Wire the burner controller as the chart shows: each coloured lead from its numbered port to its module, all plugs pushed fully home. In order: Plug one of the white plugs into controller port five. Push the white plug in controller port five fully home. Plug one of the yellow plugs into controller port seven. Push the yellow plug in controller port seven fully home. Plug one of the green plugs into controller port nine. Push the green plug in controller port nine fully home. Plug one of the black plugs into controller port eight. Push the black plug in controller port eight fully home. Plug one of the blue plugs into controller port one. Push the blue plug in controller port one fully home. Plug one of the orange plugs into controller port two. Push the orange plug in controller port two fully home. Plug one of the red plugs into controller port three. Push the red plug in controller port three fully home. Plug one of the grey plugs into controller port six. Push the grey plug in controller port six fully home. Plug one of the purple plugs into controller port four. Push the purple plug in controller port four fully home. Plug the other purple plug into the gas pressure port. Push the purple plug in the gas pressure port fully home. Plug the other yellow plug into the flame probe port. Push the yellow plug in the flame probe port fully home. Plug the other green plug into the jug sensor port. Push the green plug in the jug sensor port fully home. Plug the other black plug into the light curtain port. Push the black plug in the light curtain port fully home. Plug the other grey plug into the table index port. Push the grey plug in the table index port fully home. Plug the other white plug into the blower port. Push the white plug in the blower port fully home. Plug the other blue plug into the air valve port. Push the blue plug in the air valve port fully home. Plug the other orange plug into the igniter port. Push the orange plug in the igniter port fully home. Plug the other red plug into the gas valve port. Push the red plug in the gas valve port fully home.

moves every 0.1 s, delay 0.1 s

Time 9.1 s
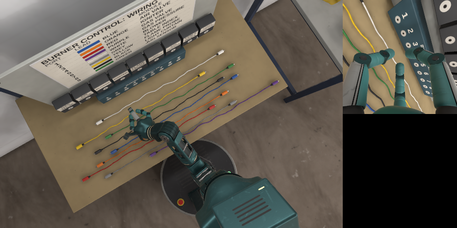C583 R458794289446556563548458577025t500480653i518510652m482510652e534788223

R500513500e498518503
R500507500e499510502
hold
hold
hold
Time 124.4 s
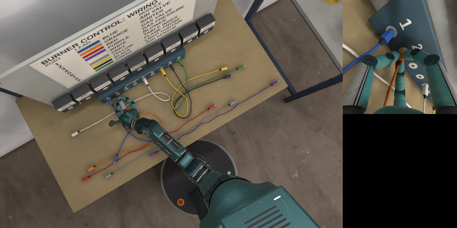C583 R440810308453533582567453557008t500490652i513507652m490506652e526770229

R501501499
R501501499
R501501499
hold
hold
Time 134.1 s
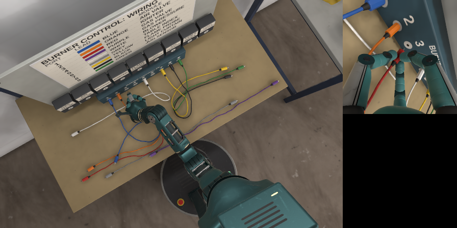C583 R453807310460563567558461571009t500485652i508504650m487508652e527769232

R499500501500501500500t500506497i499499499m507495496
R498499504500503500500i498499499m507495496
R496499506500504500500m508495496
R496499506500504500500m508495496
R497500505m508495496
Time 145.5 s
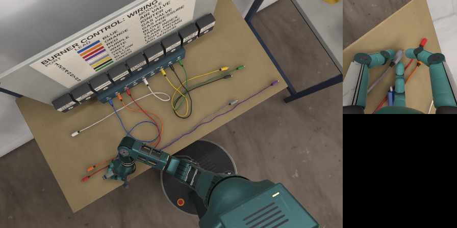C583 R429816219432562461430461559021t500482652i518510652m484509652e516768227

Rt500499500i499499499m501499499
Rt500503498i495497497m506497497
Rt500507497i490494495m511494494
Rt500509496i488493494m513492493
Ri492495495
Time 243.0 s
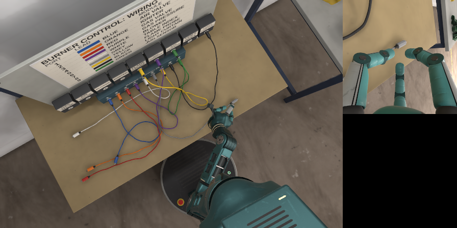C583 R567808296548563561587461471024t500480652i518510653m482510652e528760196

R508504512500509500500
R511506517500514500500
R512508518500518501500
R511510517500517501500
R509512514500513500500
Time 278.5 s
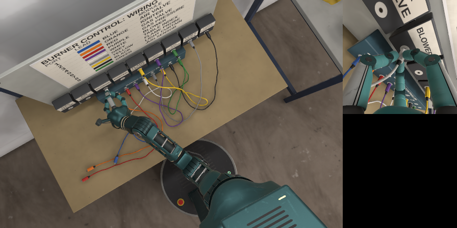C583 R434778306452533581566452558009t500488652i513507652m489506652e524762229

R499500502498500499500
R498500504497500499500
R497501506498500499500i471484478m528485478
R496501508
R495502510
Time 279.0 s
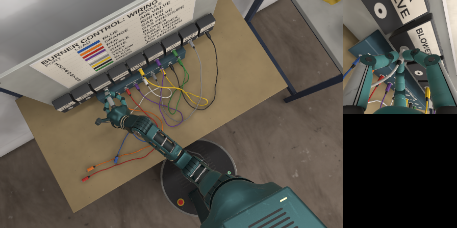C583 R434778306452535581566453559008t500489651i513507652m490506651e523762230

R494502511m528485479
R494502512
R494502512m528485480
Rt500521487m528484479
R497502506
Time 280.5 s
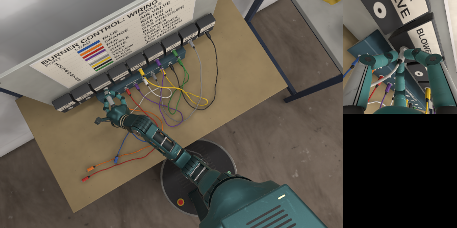C583 R434778307452535581566453559013t500487652i516509653m488507652e523762230

Rt500495500i502501499m495503500
Rt500494501i503502500m495503501
Rt500495501i503502500
Rt500497501i501501501m498501501
Ri499500500
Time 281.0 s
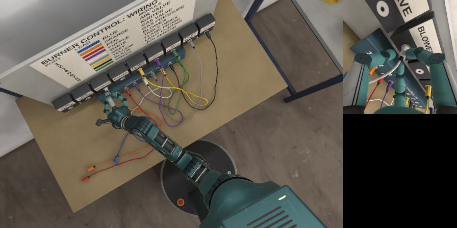C583 R434778306452535580566453559023t500481652i519511652m484509652e524762229

Rm499501500
R503495496501499500500
R507487488501498499500
R513483478504494496500
R518484468510489492500
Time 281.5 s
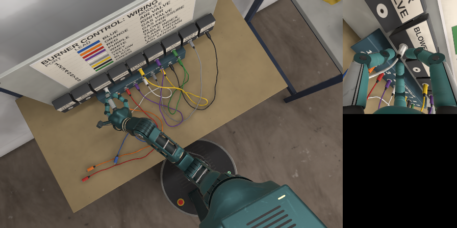C583 R436775302451535580564452560025t500480652i518511652m482510652e526763228

R522489460514483490500
R524493455517479488500
R522495456518477488500
R517496459518476488500
R512497462518475489500
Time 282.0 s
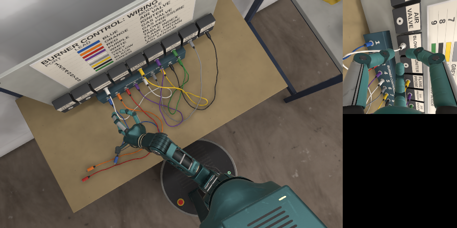C583 R447770281431525568532426559025t500480652i518511652m482510652e541764216

R507497465518474491500
R502498469518474493500
R497498474518473494500
R492499478518473495500
R487499483518473496500
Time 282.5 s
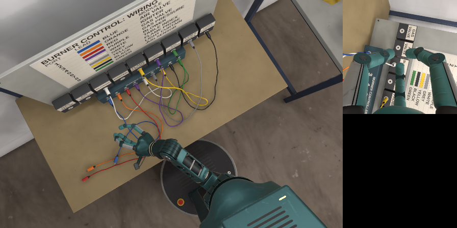C583 R448768264409519537496408538025t500480652i518511652m482510652e548763210

R485500488518473498500
R483500492518473499500
R483499494518473500500
R483498496519473500500
R484498498519473501500
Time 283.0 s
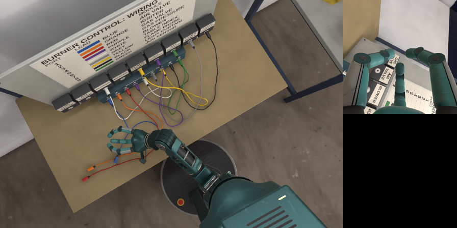C583 R440768257401515497485401501025t500480652i518511652m482510652e541764216

R484497499519473501500
R485497498519473501500
R486497497519473501500
R486498495519474501500
R487498493520474501500
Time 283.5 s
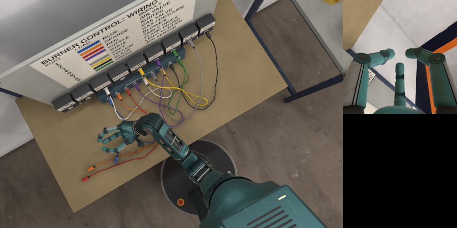C583 R432767255412521457496407463025t500480652i518511652m482510652e527763229

R488499491520474501500
R489500490519473501500
R492503488519473501500
R495505488519473501500
R499509488518474502500
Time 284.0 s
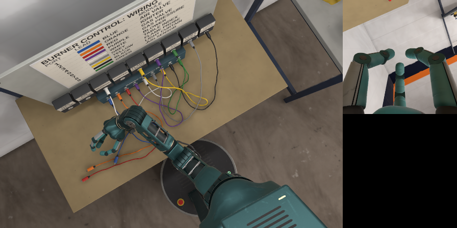C583 R428768249439539431522425438025t500480652i518511652m482510652e514758238

R504514488518473504500
R510523490517473506500
R515532493516473507500
R517543496515476508500
R516553498512480508500
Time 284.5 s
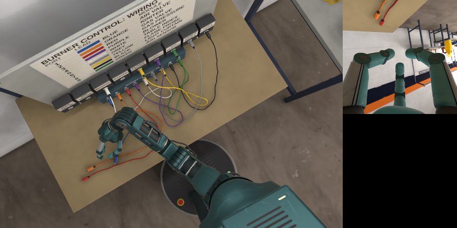C583 R433780244470557424559448438025t500480652i518511652m482510652e510757239

R512555500509486507500
R507549501506492505500
R503538501
R501527500
R500516500501500500500
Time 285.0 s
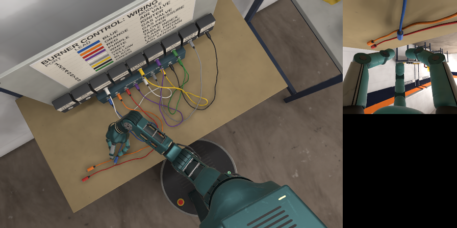C583 R437804244479564426574461445025t500480652i518511652m482510652e515759237

hold
hold
hold
hold
R498510490
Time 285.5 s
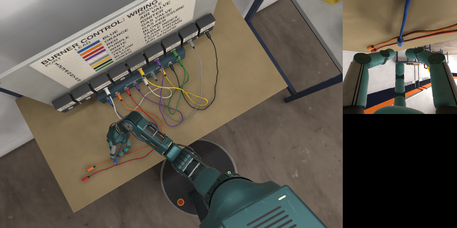C583 R437806244479564426574461445025t500480652i518511652m482510652e515759236

R496520482
R496523483
R497518491500501501500
R499511497
hold
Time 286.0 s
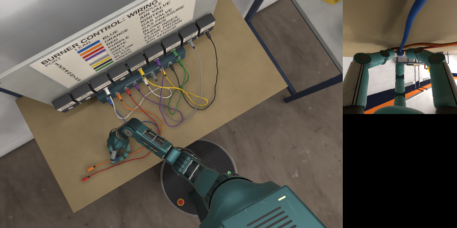C583 R436815238478564426574461445025t500480652i518511652m482510652e515759234

hold
Rt500499500
Rt500502500i498499500m502499500
Rt500505500i496498500m504498500
Rm504498500
Rt500504500i496498500m504497500
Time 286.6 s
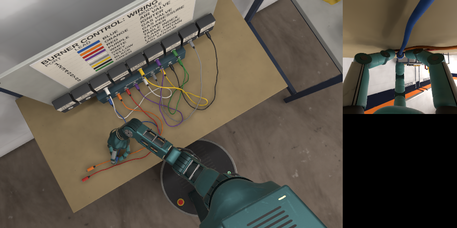C583 R436815238478564427574462444021t500482652i517510652m484510652e515759234

Rt500501500i499500500m501499500
Rt500504498i494497497m505497497
Rt500508496i489494494m510494494
Rt500510495i487493493m512493493
Rm508496495
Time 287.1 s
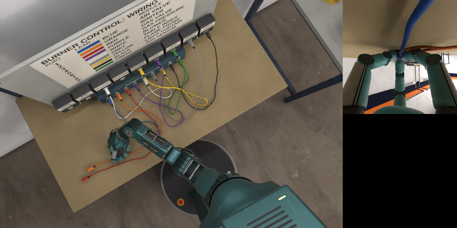C583 R436815238478564427574462444011t500486652i514508652m491505650e515759234

Rt500510495i488493493m507496496
Rt500507497i492495496m502499499
hold
hold
R499491501
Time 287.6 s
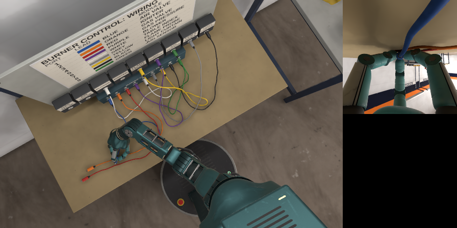C583 R436815238478564427574462444008t500486652i513508652m493504648e515759234

R497480501500502500500
R492467504498507500500
R487459505496512500500
R481451509495519500500
R477449511495524499500
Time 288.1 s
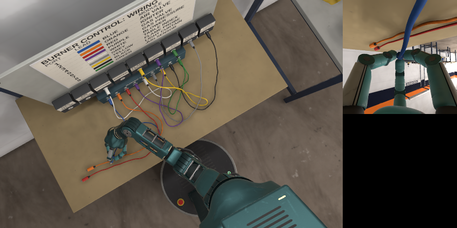C583 R432803240471562427568460439008t500486652i513508652m493504648e516760233

R476454515496526497500
R477463517498527495500
R479473518499527493500
R481480519499527494500t500509496i489494494m504498498
R486485519498527495500t500510495i488493493m505497497
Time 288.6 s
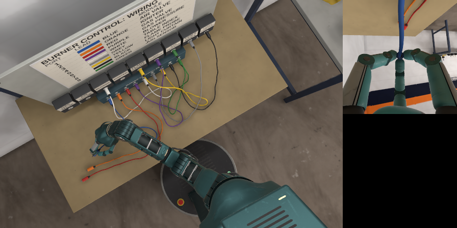C583 R420782248445562444532454417008t500486652i513508652m493504648e512759233

R490487520497528497500t500509496i489494494m504498498
R495490520496528499500i488493494m505497497
R498493520495527500500t500510495i488493493m506497497
R502495520495527501500t500509496i490494495m504498498
R503496522495528501500t500510495i489493494m505497497
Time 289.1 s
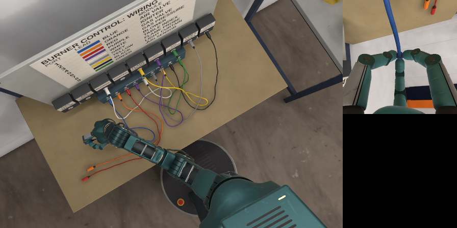C583 R415776259427563472488448415008t500486652i513508652m494504648e509758233

R504498523496528501500t500509496i490494495m504498498
R504497524496528502500t500507497i491495496m503499499
R504497524496527502500t500508496i490494495m504498498
R503497523496527501500i491495495m503498498
R502497522495527501500t500509496i490494494m504498498
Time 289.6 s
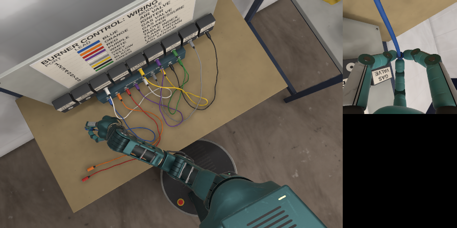C583 R417775272420559506452441435008t500486652i513508652m494504649e509758232

R502497522495528501500t500508496i491495495m503499498
R503497521495528501500t500509496i490494495m504498498
R503497520496528501500t500510495i488493494m505497497
R504498520496527501500i488493493m506497497
R503499520497524501500t500509496i490494495m504498498
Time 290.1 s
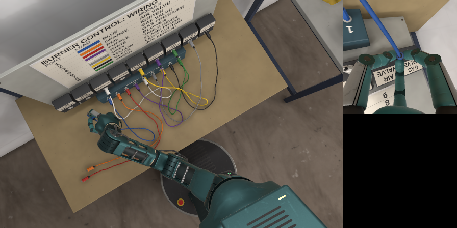C583 R419773284430560539429436470008t500486652i513508652m494504649e502755233

R500503519498518500500t500507497i492495496m502499499
R497507517499511500500
R498506511
hold
R500499500
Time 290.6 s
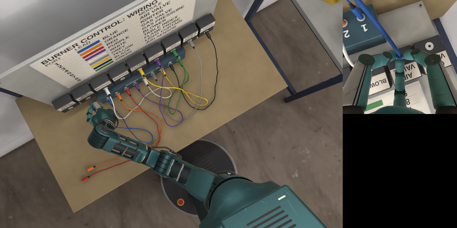C583 R419775293442561555425435493008t500485652i513508652m494504649e496751236

hold
hold
hold
R499501502503502502500
R498502503506504504500
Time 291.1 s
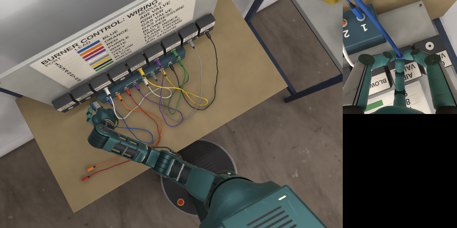C583 R419775293442561555425435493008t500485652i513508652m494504649e496751236

R498502503508504505500
R497502502508504504500
R498501501
R499500501502501501500
hold
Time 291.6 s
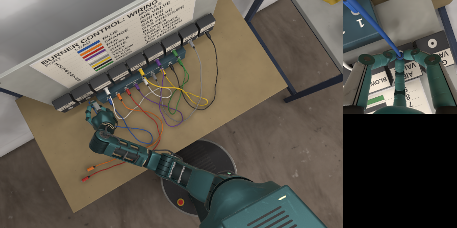C583 R417776294442550564428431490008t500485652i513508652m494504649e498752233

hold
R499499502t500508496i491495495m503498498
R498500503t500509496i490494495
R497500504
R498500504
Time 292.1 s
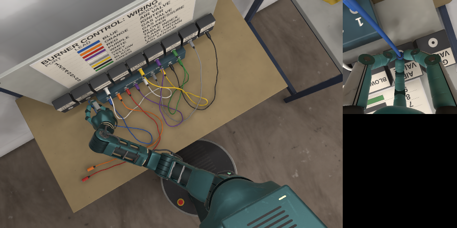C583 R417775295442550565429431490008t500486652i513508652m494504649e497752234

R498500504
R499500503501500501500t500509495i489493494m504498498
R499500502
R499501502t500511494i487493492m505497497
R498501503t500512494i486492491m506496496
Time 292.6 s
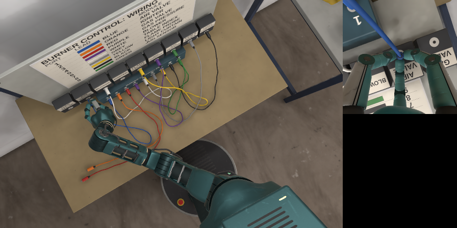C583 R416775296442549565429430489007t500486652i513508652m494503648e497752234

Ri485491491m507496496
R497500504
R497501505
R496501506
R496501506
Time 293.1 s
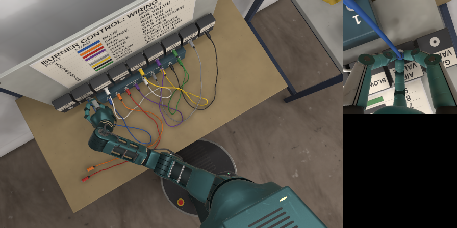C583 R416775297442549565429430489007t500486652i513507651m494503648e496752235

R496501506
hold
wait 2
R498501501t500506497i493495496m503498499
R499502499501500501500t500501500i499500500m500500501
R500502498503501502500t500499500i501500500m499501500
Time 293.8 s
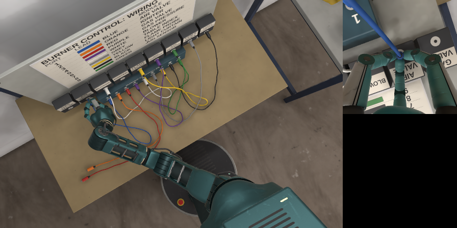C583 R416775298442549565429430489007t500486652i513507651m495503648e496751235

R500502498506502503500t500499500i501501500m498501500
R501501499507503504500t500498500i501501500m497502500
R501501498507503504500t500498499i502501499m497502500
R500502497506502504500t500495500i504502500m493504502
R500504496506502503500m491505503
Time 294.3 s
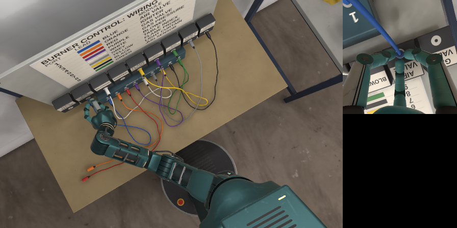C583 R416776297442539571433428485012t500483652i515509652m493504648e499753232

R500505497505502503500m492505504
R500505496504501502500m494503503
R500503498503501501500m496502502
hold
hold
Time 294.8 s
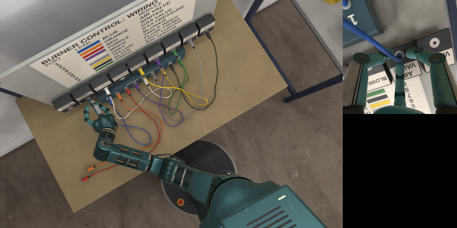C583 R416777295442531576435426481025t500478653i519511652m483510652e501755230

R500502500t500503500i499499500m502499500
R499504500t500505500i497498500m504498500
Rt500505500
Rt500505500i497498500m504498500
Rt500505500i497498501m501500500
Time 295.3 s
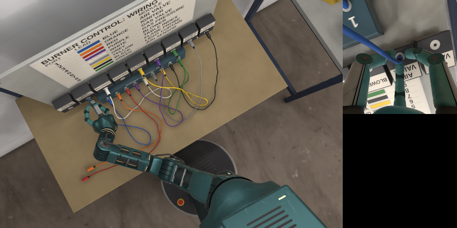C583 R416778296442531576435426481020t500483653i517510652m484509652e500755230

Rt500505500i497498501
Rt500500499i496498500m499500500
Ri495497500
R500500500t500499500i495497500
Ri497498499
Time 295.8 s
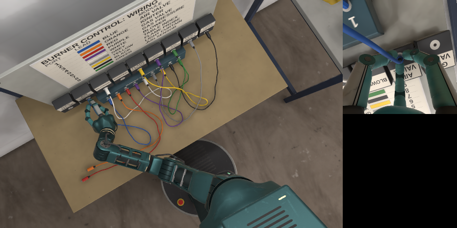C583 R416779295442531576435426481014t500485652i512507653m484509653e500755230

Rt500508496i490494493m511493494
Rt500514493i483490488m519489489
Rt500512494i486492491m517490491
Rt500513493i484491489m519489489
Rt500514492i481489487m521488487
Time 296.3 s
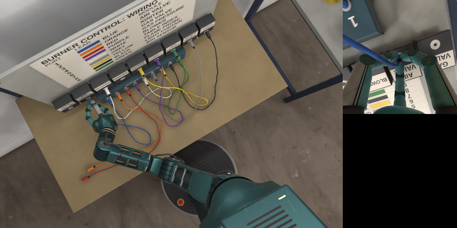C583 R416778296442530576435426481009t500488651i509505651m486508652e500755230

R500501499t500516491i480489485m523487485
Rt500518490i478487483m526485483
Rt500520488i475486480m528484480
Rt500520487i474485479m529483478
hold
hold
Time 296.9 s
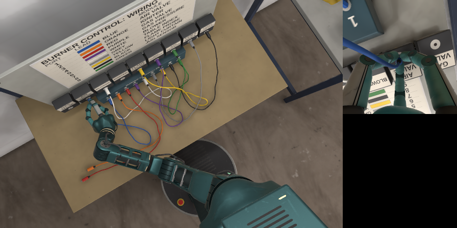C583 R416778296442530576435426481008t500489651i508505651m486508652e500755230

R499500501498499499500
R498499502496499498500
R497500504
R496501506498500499500
R495501508
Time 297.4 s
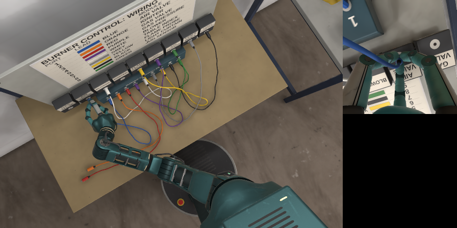C583 R416778296442533575434427482008t500489651i508505651m486508651e500754230

R494501510t500520488i475486480m529484479
R493502511
R492502512
hold
R495501507
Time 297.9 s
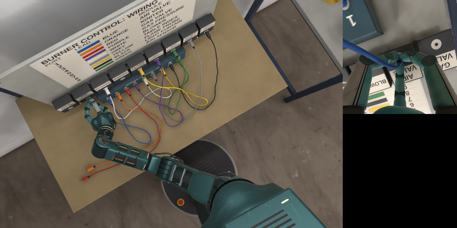C583 R415778297443534574434427483008t500489650i508505651m486508651e498753231

R498501503
R501501498
R502501497
hold
hold
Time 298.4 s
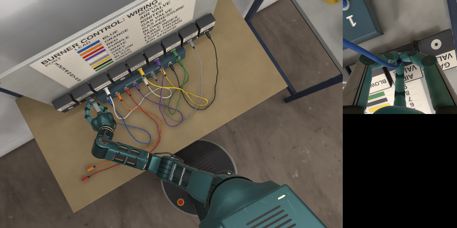C583 R415778297443534575434426483008t500489651i508505651m486508651e499754231

hold
Rt500511494i486492491m516491491
R502501498t500500499i499500500m501500500
R502501497t500499500i501500500m499500500
R502501496t500499500i501501500m499500500
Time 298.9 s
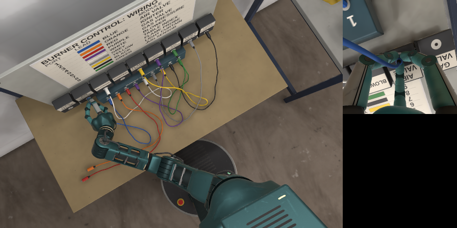C583 R415778297442534574434427483010t500488651i509505651m485509652e499754231

R502500496t500499500i501501499m500500499
R503499496t500498500i502501500m500500499
Rt500497500i503501500m499501499
R501500499i502501500
Rt500497500i505503500
